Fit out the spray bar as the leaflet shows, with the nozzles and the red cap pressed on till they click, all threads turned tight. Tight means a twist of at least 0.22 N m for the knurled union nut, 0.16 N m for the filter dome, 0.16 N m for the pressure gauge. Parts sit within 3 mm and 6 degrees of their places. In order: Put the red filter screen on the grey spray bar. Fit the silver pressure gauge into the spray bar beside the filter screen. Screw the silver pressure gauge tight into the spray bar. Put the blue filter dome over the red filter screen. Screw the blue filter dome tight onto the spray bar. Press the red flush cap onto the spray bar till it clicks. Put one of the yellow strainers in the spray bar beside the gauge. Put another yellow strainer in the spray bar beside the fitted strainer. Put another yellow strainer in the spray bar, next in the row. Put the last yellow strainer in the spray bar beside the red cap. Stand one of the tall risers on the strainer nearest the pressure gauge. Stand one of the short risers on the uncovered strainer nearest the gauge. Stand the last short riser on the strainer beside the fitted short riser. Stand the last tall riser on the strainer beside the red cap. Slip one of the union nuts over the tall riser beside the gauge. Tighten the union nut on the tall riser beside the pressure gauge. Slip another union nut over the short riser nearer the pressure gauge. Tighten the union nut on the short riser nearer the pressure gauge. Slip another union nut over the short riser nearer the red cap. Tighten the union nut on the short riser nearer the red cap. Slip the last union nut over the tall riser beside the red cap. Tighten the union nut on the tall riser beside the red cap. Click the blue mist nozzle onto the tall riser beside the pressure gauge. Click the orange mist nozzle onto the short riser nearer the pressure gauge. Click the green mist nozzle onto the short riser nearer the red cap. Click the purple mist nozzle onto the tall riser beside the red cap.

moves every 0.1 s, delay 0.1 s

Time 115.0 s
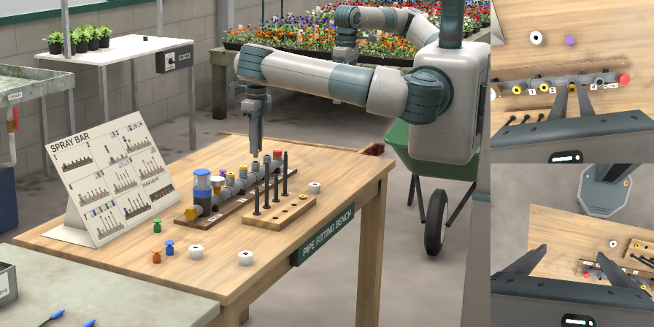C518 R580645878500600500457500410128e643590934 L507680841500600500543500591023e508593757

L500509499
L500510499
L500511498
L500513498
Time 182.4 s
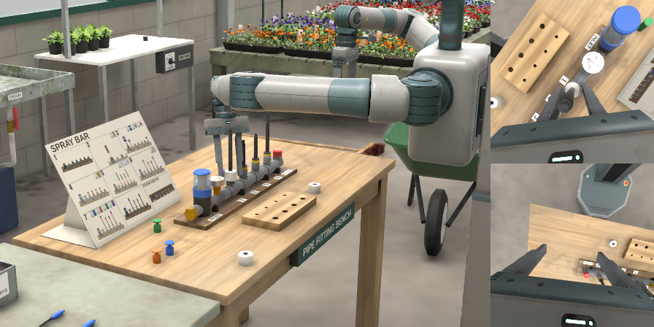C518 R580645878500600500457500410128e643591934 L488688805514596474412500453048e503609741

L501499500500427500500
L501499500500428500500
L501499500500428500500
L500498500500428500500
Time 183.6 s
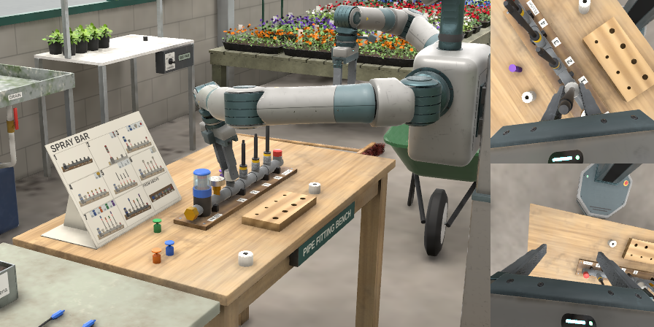C518 R580645878500600500457500410128e643591934 L488688806524596517557500418037e501612715

L501500499500509500500
L502500499500522500500
L502501498500540500500
L502501498500556500500e501503542
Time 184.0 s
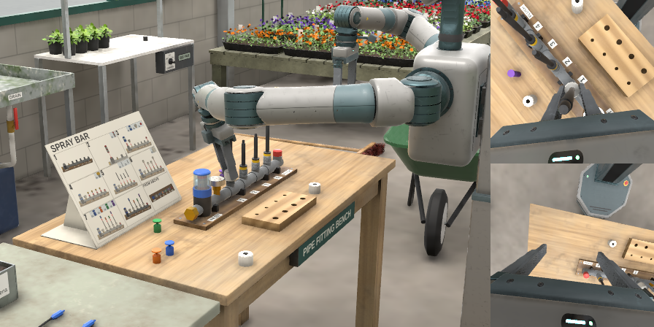C518 R580645878500600500457500410128e643591934 L488688806526596512540500408037e501612719

L502501498500567500500
L501501498500573500500
L501501497500575500500e505498548
L501501497500575500500
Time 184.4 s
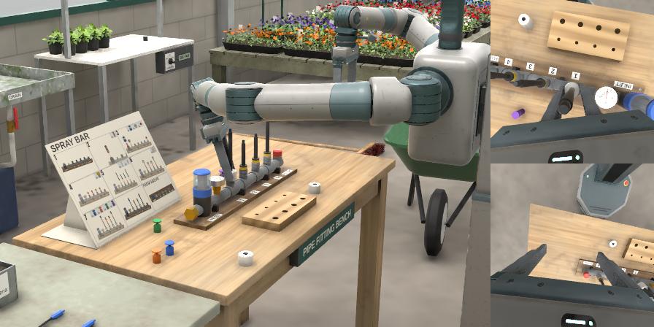C518 R580645878500600500457500410128e643590934 L488688806527596490465500406037e501612733

L500501497500575500500
L500501497500576500500e504493526
L500501498500576500500
L499501498500576500500
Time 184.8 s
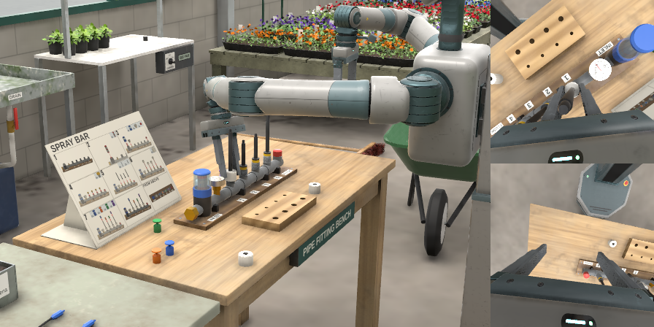C518 R580645878500600500457500410128e643591934 L488688805508596472403500474037e503610742

L499502498500575500500e499492498
L499502499500575500500
L499502499500575500500e497489482
L499502499500575500500
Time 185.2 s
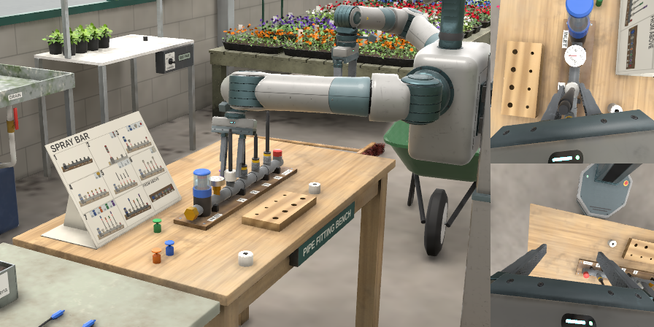C518 R580645878500600500457500410128e643590934 L488688805487596474411500545037e502606739

L499502499500576500500
L500502500500576500500e496491464
L500502500500576500500
L500502500500575500500
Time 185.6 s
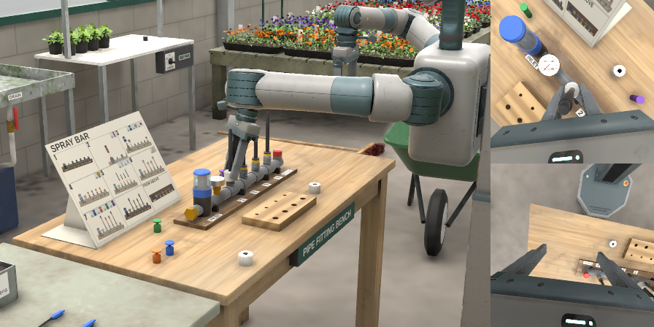C518 R580645878500600500457500410128e643591934 L487688806472596493475500597037e501603728

L501502500500573500500e499496455
L501502500500569500500e501492460
L501502500500565500500
L501502500500559500500
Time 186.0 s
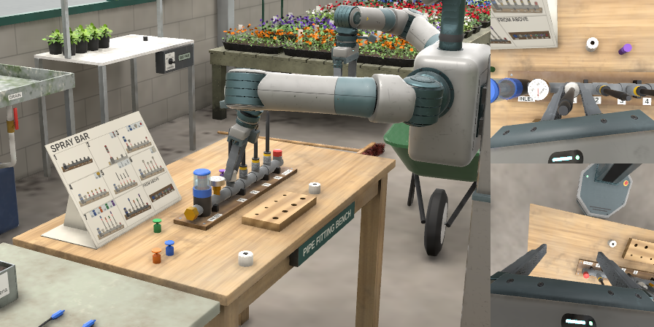C518 R580645878500600500457500410128e643591934 L487689806475596514549500587037e501601715

L501502499500550501500
L502501499500534501500
hold
L503501498500508500500
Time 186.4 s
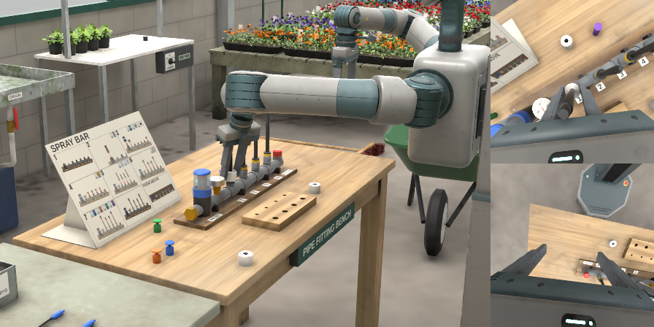C518 R580645878500600500457500410128e643591933 L487689807482595524581500559037e502601709

hold
L502501497
hold
L502501497500502499513
hold
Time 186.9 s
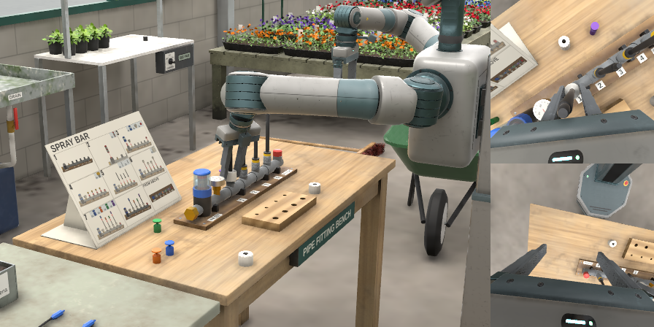C518 R580645878500600500457500410128e643591933 L487689807482595524581500558037e502601708

hold
L501499499500501500500
hold
L502494499
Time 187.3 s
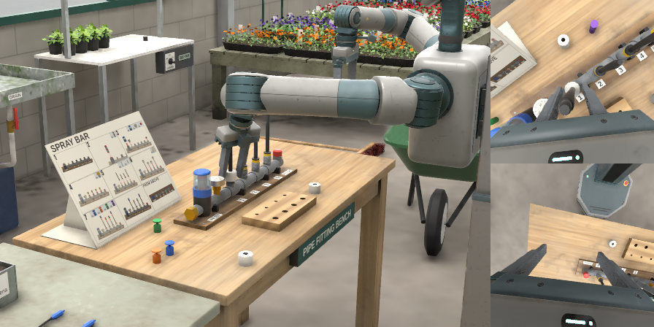C518 R580645878500600500457500410128e643591933 L488689806483596524582500557050e502602708

L503487497
L505473493
L508461489
L509457483500497500500
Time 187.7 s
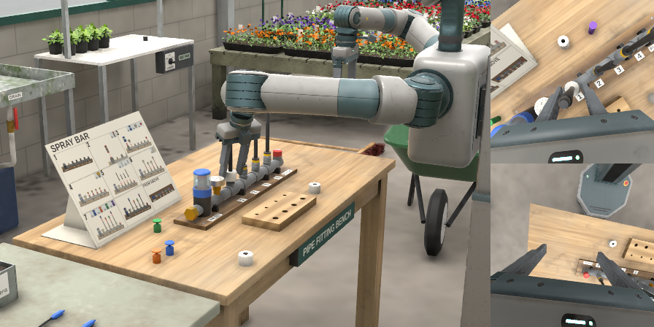C518 R580645878500600500457500410128e643591933 L488684805483596524582500557050e502598705

L509460477499491499514
L509472465498479498500e507479480
L509485452497465497500
L510498437497450496500
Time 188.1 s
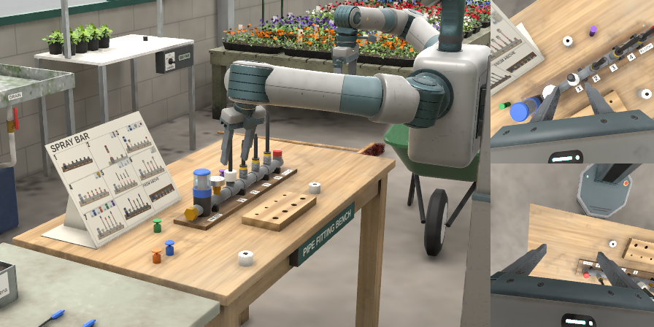C518 R580645878500600500457500410128e643591933 L491673797481596521574500568064e505591698

L510507426497438495500
L511515418498431494500e510504463
L511519414498427493500
L511521413500426493500
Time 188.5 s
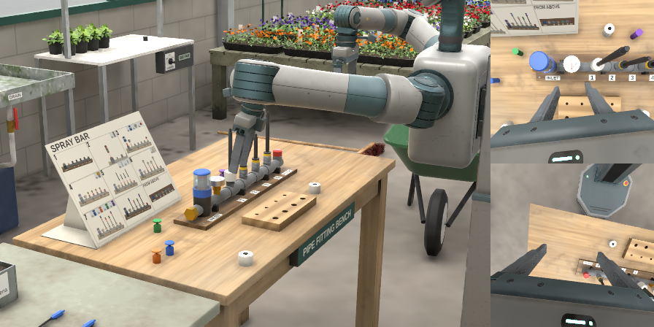C518 R580645878500600500457500410128e643591933 L495675774478598505515499599064e508592686

L511522413501426493500
L511522413502426493500e526519439
L510521413503426493500e533520435
L508521413504426495500e541521431
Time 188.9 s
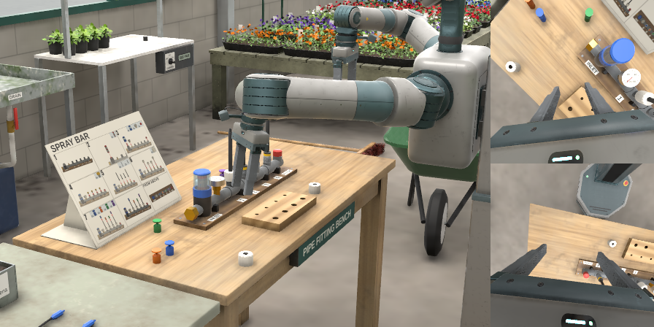C518 R580645878500600500457500410128e643591933 L498683743490599492429499571064e517598666

L507520414505426496500e550523428
L506520416506428498500e557523430
L504520419506430499500e560523436
L503519428505438500500e556520447
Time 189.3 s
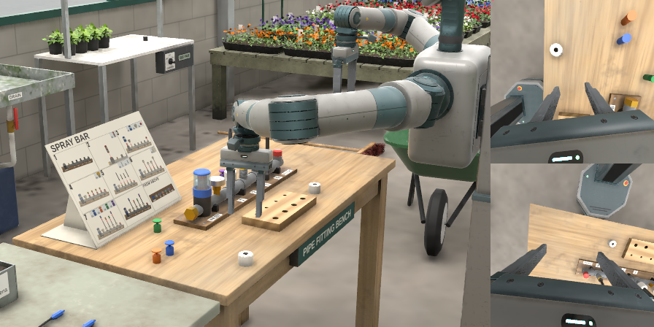C518 R580645878500600500457500410128e643591933 L500689718499600494400500506064e535605642

L503518439504447501500
L502515455503461501500
L502512469502473501500
L501508483501485501500
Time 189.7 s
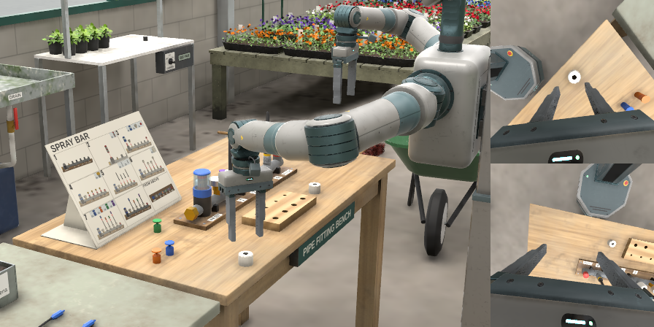C518 R580645878500600500457500410128e643591933 L501695699501600500413500451064e549610631

hold
hold
hold
hold
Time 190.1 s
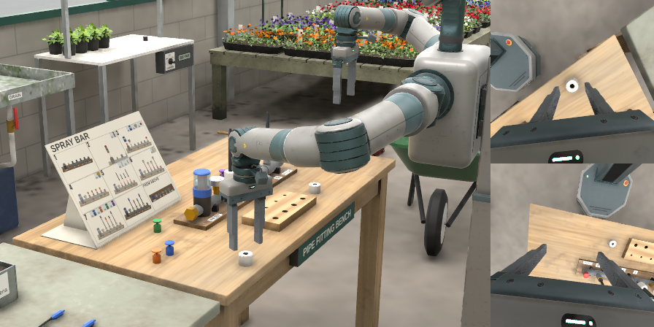C518 R580645878500600500457500410128e643591933 L501697696500600500418500443064e551611630

hold
hold
L501499501
hold
hold
L501498501
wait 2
L501499500
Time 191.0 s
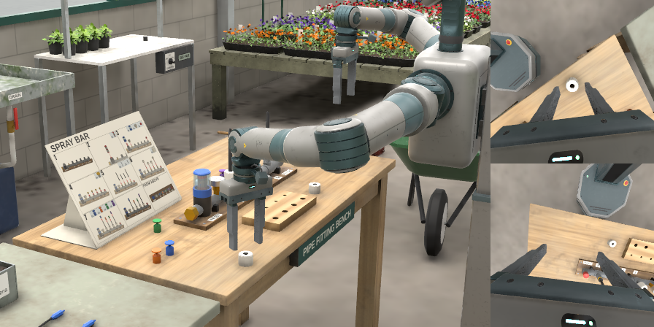C518 R580645878500600500457500410128e643591933 L501696697500600500418500443064e551611630

L501500500
L501505500
L501511500
L501520501
L501525501
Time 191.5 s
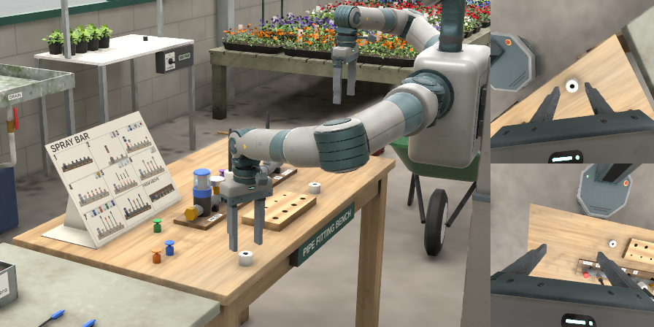C518 R580645878500600500457500410128e643591933 L501699697500600500418500443064e550611630

L501524500
L501518500
hold
L501504500500500500460
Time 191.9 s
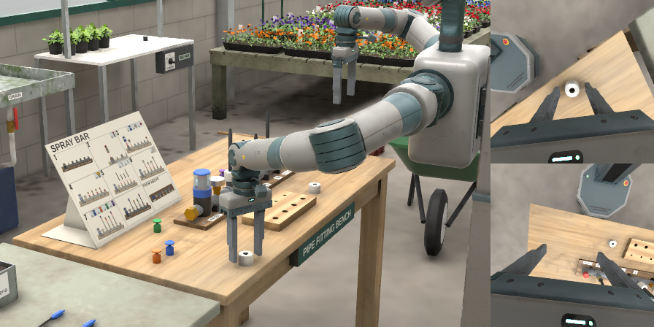C518 R580645878500600500457500410128e643591933 L501706697500600500418500443064e548612632

L501500500500500500460
L501499500500500500460
L501499500500500500490
L501499500500500500490
L501499500500500500490
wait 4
L501493501500499500500
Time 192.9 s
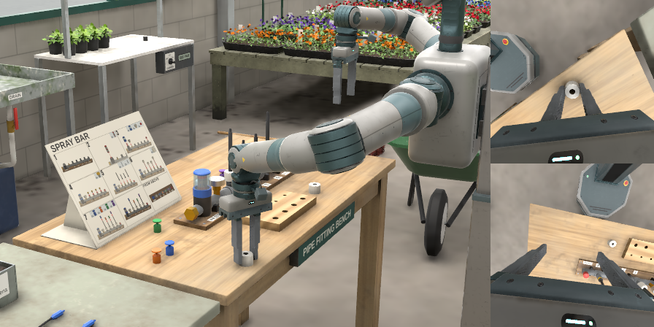C518 R580645878500600500457500410128e643591933 L501707697500600500418500443037e548612632

L501486504500498500500
L503477516500494500500
L505471530500488500500
L507468550500480500500
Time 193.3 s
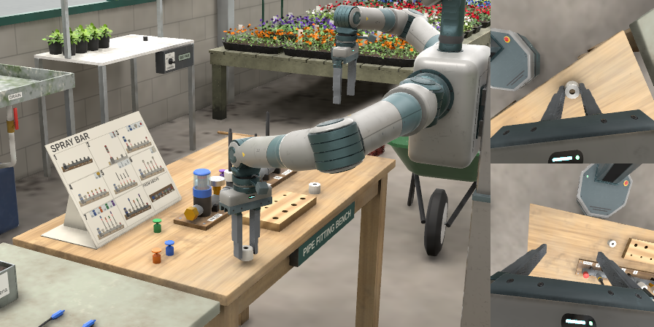C518 R580645878500600500457500410128e643591933 L501701701500600500421500438037e547611633

L508466565500474500500e457484536
L509466576500469500500e448479547
L510467581500467500500e445477555
L511469582500465500500e446478562
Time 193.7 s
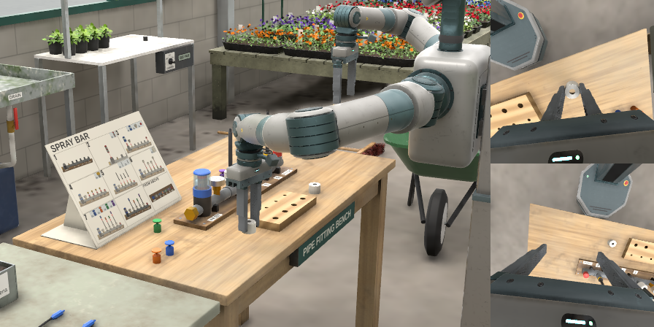C518 R580645878500600500457500410128e643591933 L503691723500600500444500417037e532605645

L511470583500465500500e448477568
L509470584501465500500e452477574
L507469584501465500500e457477577
L504469584501464500500e463476579
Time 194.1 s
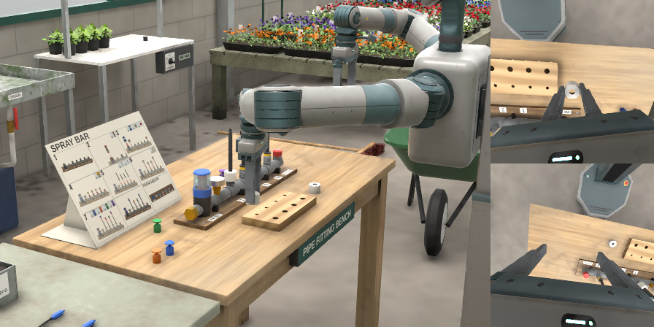C518 R580645878500600500457500410128e643591933 L505681750500600499480499402037e515597668

L502469584501464500500e469477581
L499468584501464500500e475477581
L497468583501464500500e482476581
L494467583501464500500
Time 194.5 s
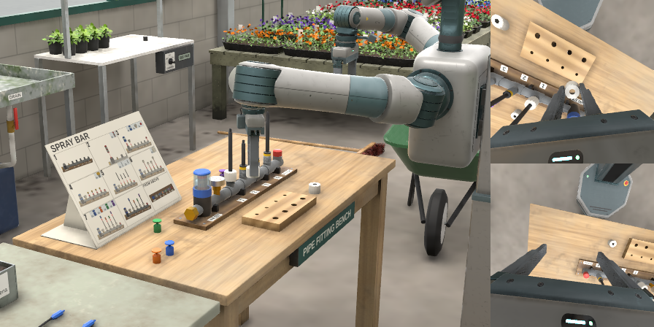C518 R580645878500600500457500410128e643591933 L504671778500600499521499402037e506589694

L492467582501463501500
L490468582501463501500
L489470581501462501500
L489476574501464501500e506486574
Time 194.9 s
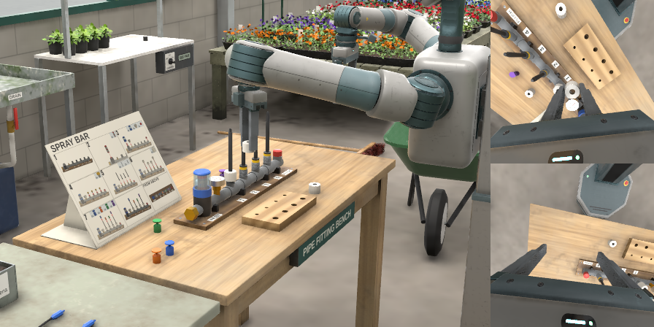C518 R580645878500600500457500410128e643591933 L501661805501600499559499419037e504583721

L490484563501467501500e508490564
L493494545501474501500
L495502528501481501500
L497504513501489501500
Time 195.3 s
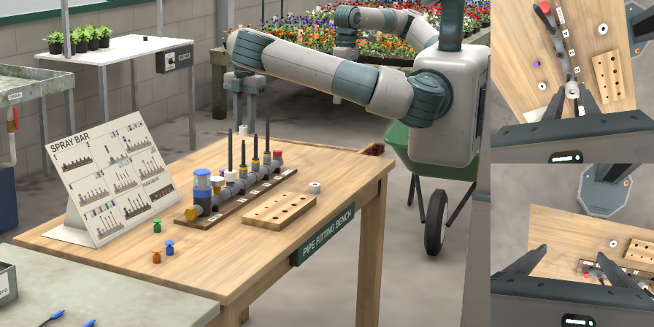C518 R580645878500600500457500410128e643591933 L498658822501600499581499442037e506580738

L498503504
hold
hold
hold
hold
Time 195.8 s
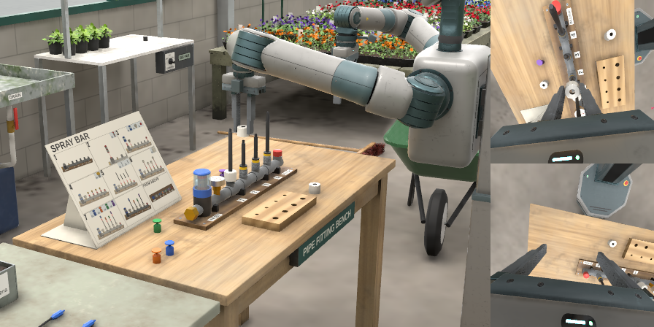C518 R580645878500600500457500410128e643591933 L497659824500600500584500446037e506581739

hold
L501499497
hold
L500499497
L500499498
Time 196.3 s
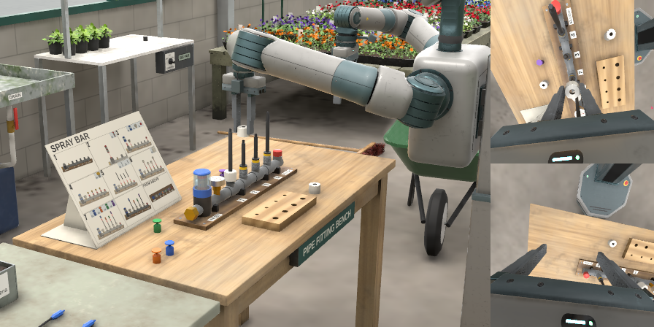C518 R580645878500600500457500410128e643591933 L498659823500600500584500446037e506581739

hold
hold
L501503499
L501507499
L501513498
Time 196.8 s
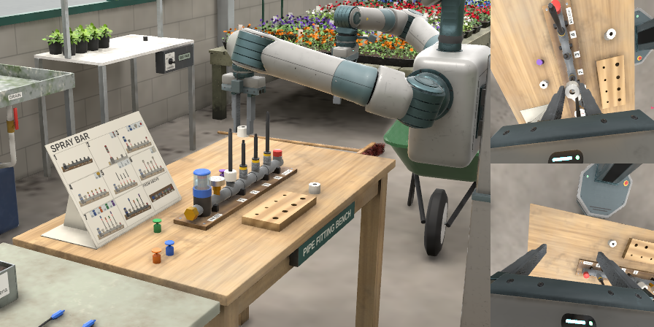C518 R580645878500600500457500410128e643591933 L497659823500600500584500446037e506581739

L500518498
L500530498
L500541499
L501550499e495528505
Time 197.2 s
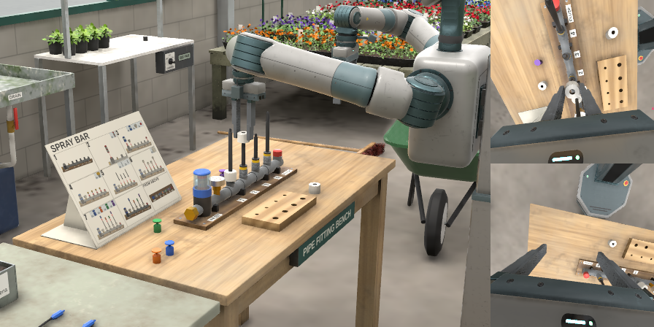C518 R580645878500600500457500410128e643591933 L497666823500600499584500446037e505586740

L501552499501500500500e496527507
L501545499e497524506
L501535498e497523504
L501525499e498518504
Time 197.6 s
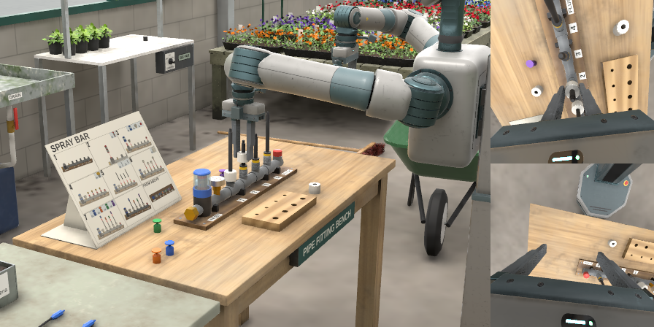C518 R580645878500600500457500410128e643591933 L497683823500600500584500446037e504594741

L501518498
hold
L500506498500502500500
L500506498500514500500
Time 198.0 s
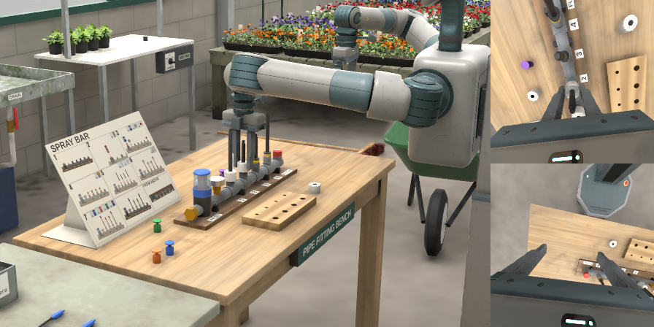C518 R580645878500600500457500410128e643591933 L498687823500600500584500446037e503596741

L500506498500530500500
L500506498500549500500e499510501
L500506498500562500500e499510500
L500505498500570500500e499510501
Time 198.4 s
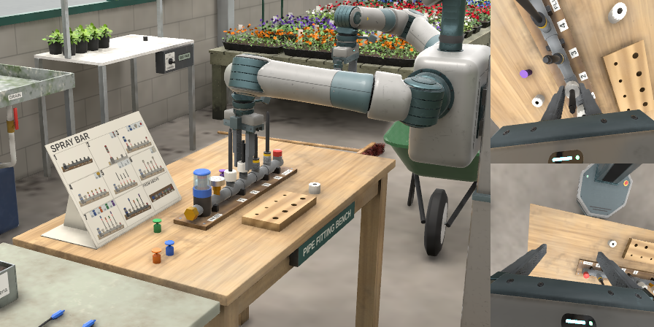C518 R580645878500600500457500410128e643591933 L498687823500600500560500420037e503598741

L500505498500574500500e499510500
L500505498500575500500e499510500
L500504498500575500500e499510500
L500504498500575500500e499510499
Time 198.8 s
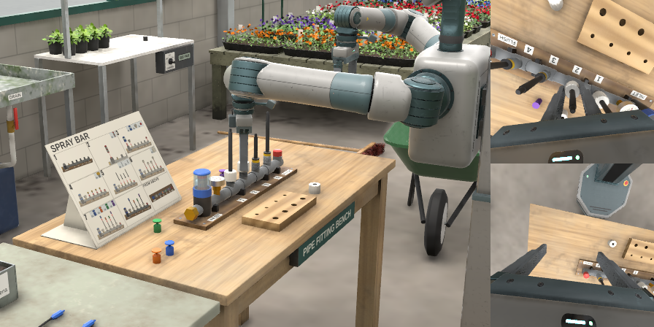C518 R580645878500600500457500410128e643591933 L498687823500600500483500401037e503600740

L500503498500575500500e499510499
L500503498500576500500
L500502498500576500500e500506501
L500502498500575500500
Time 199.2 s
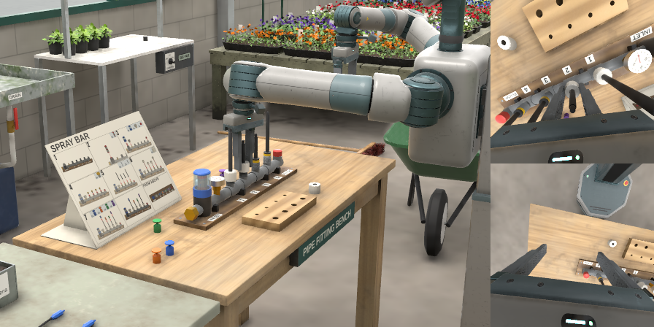C518 R580645878500600500457500410128e643591933 L498687823500600500416500446037e503602740

L500502498500575500500
L500502499500575500500e500506501
L501502499500576500500
L501502499500576500500
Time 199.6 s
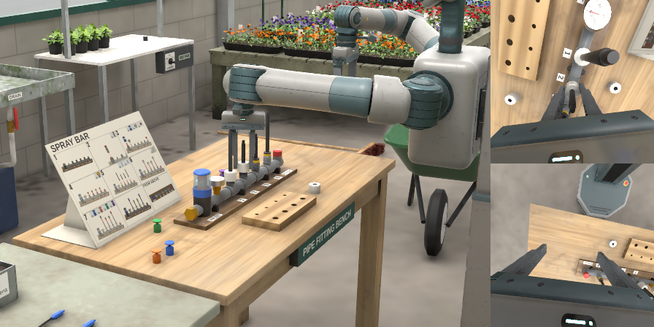C518 R580645878500600500457500410128e643592933 L497687823500600500404500526037e503603740

L501502499500576500500e499507500
L501502498500575500500
L501502498500575500500
L501502498500575500500e500506501
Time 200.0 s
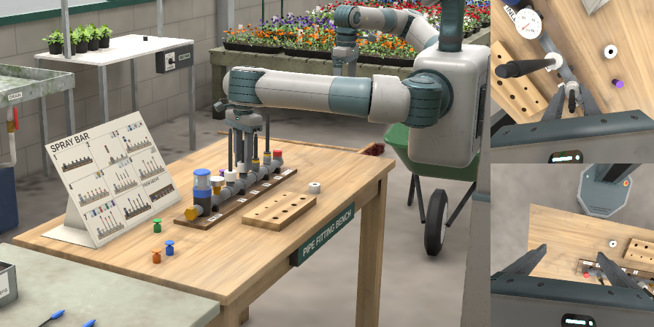C518 R580645878500600500457500410128e643590934 L497687823500600500455500589037e502604739

L501502498500576500500
L501502498500576500500e500505500
L501502498500576500500
L501501498500574500500e500505501
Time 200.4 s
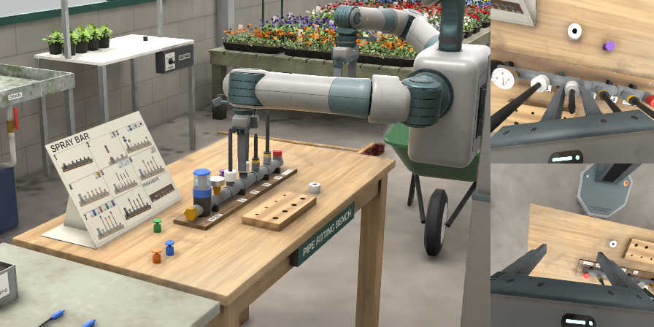C518 R580645878500600500457500410128e643591934 L497687823500600500537500593037e502606739

L501501498500567500500
L501501498500558500500
L501501498500540500500e500503501
hold
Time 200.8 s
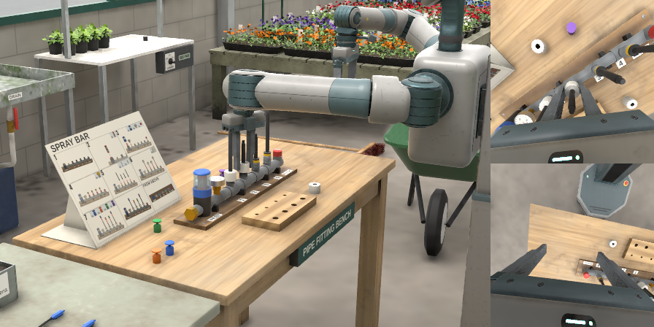C518 R580645878500600500457500410128e643591933 L497687823500600500589500545037e502607739

hold
hold
hold
hold
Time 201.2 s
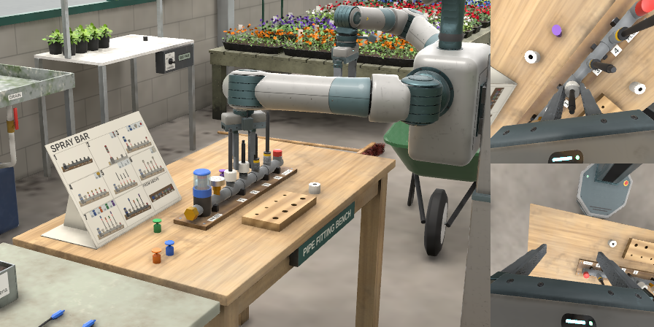C518 R580645878500600500457500410128e643590934 L497687823500600500594500534037e502606739

L501501498500500500511
hold
hold
hold
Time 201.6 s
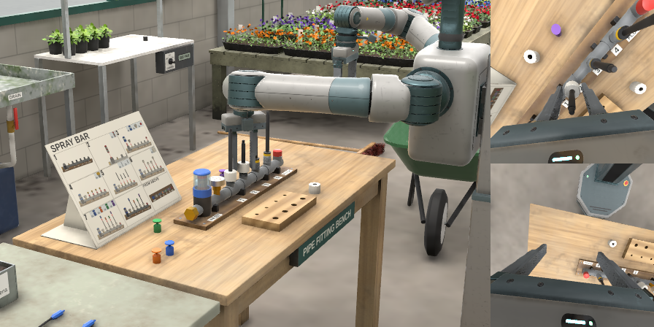C518 R580645878500600500457500410128e643591934 L497688823500600500594500534048e502607739

L500498499500494500500
L500498499500481500500
L500498499500464500500
L501498499500448500500e500500501
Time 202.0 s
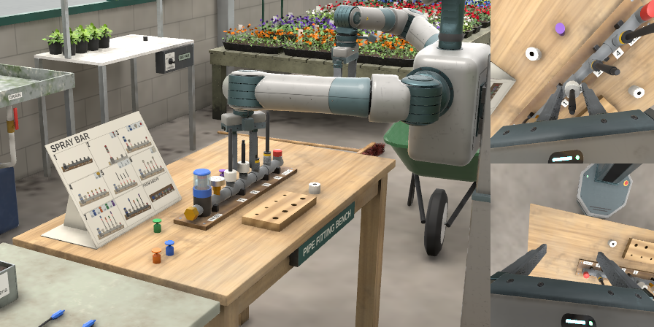C518 R580645878500600500457500410128e643590934 L497688823500600500587500550048e502607739

Re498501500 L501498499500436500500
L501498498500430500500e500498501
L501500498500427500500
L500499499500426500500e501495501
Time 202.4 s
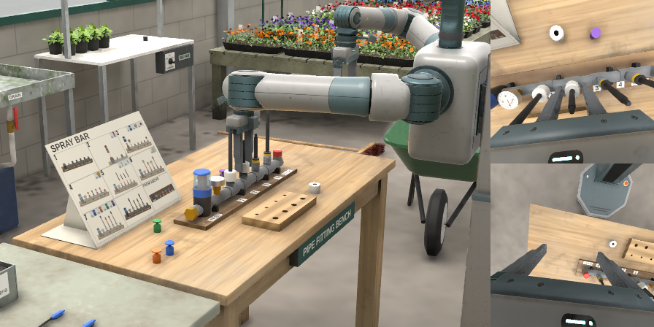C518 R580645878500600500457500410128e643590934 L498687823500600500530500595048e502606739

L500500499500426500500
L500499499500426501500
L501498499500426500500e501498502
L501499498500426500500
